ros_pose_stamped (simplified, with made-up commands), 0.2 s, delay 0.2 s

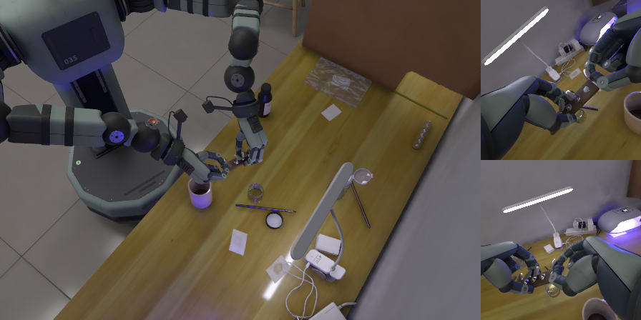R 602 127 191, 19 85 -49, 96 -25 -7, 0, tips 15 32 90, 16 44 91, 5 37 57, -9 35 50. L 599 184 166, 5 -31 -95, -100 -8 -3, 19, tips 12 -21 105, 19 -52 105, 5 -52 105, -8 -36 47. Camera 942 -115 985, -37 31 -88, 60 80 3
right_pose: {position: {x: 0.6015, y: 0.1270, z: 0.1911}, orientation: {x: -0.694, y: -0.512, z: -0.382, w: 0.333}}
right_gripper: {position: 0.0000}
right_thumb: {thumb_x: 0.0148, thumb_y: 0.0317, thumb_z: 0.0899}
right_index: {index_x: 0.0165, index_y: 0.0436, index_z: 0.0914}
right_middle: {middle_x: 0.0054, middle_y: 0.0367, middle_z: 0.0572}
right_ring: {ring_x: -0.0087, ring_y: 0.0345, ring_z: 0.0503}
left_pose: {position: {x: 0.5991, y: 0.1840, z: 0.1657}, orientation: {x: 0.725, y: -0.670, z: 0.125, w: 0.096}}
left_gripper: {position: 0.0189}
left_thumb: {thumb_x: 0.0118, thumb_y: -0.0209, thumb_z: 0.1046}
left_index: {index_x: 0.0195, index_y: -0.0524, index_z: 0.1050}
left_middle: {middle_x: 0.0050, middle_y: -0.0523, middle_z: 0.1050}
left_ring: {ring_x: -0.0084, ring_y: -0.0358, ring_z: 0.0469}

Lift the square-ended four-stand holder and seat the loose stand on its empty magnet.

right_pose: {position: {x: 0.6013, y: 0.1285, z: 0.1902}, orientation: {x: -0.693, y: -0.512, z: -0.382, w: 0.333}}
right_gripper: {position: 0.0005}
right_thumb: {thumb_x: 0.0152, thumb_y: 0.0333, thumb_z: 0.0891}
right_index: {index_x: 0.0169, index_y: 0.0414, index_z: 0.0903}
right_middle: {middle_x: 0.0054, middle_y: 0.0367, middle_z: 0.0568}
right_ring: {ring_x: -0.0086, ring_y: 0.0346, ring_z: 0.0502}
left_pose: {position: {x: 0.5990, y: 0.1839, z: 0.1660}, orientation: {x: 0.725, y: -0.670, z: 0.124, w: 0.096}}
left_gripper: {position: 0.0042}
left_thumb: {thumb_x: 0.0126, thumb_y: -0.0339, thumb_z: 0.1016}
left_index: {index_x: 0.0190, index_y: -0.0475, index_z: 0.1037}
left_middle: {middle_x: 0.0054, middle_y: -0.0465, middle_z: 0.1034}
left_ring: {ring_x: -0.0084, ring_y: -0.0358, ring_z: 0.0468}
